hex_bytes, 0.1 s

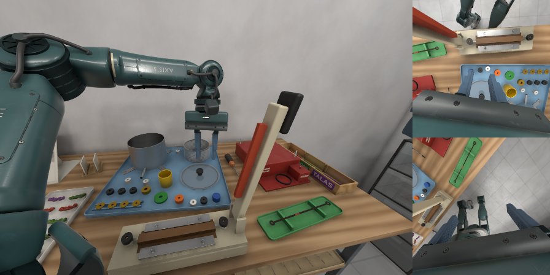R 318 62 135, 0 100 0, 91 0 -42, 110. L -1 210 337, -3 98 -21, -99 0 13, 33. Base. Head 25 25. Camera 1287, 0 42 91, 100 0 0

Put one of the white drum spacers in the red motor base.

8008008008008008000007938638AD825857785B26800800800800800
